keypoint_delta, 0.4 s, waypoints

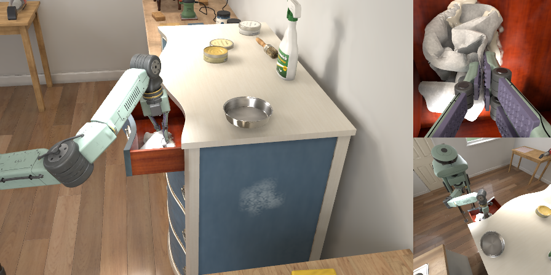R -128 753 1135, 16 99 3, 97 -17 16, 3. Camera 1780, 1 56 83, 100 -2 0

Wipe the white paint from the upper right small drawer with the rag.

R501521500487501497496502499
